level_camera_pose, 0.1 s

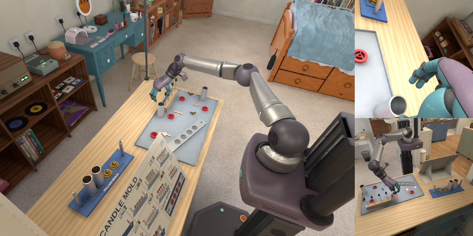R -35 740 915, -1 100 0, -90 -1 -44, 54, tips 15 12 125, 24 81 125, 7 81 125, -10 40 66, -21 39 59. Base. Camera 891, 5 70 72, 100 -8 0
R491685479499600500410499456054t500500500i500500500m500500500r500500500l500500500 B500500500

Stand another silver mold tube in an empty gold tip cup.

R492685480500600500410500456054r500500499l499500500
